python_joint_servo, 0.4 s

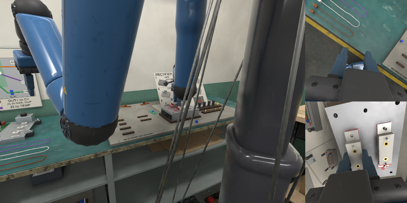R joints 74 2 107 1 -109 61, 181 -565 100, 1 0 -100, -71 70 -1, 27. L joints -20 15 125 0 -114 0, 510 59 289, 40 -14 -91, -34 -94 0, 38. Torso joints 832. Base. Camera 0 375 386, 34 -90 -28, -94 -35 -1
right.servo_j([1.298, 0.039, 1.862, 0.014, -1.900, 1.059])
right.gripper.move(0.027)
left.servo_j([-0.349, 0.259, 2.173, 0.000, -1.997, 0.004])
left.gripper.move(0.038)
torso.move(0.832)
base.move(0.000, 0.000, 0.000)

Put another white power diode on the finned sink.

right.servo_j([1.298, 0.033, 1.840, 0.015, -1.871, 1.059])
right.gripper.move(0.016)
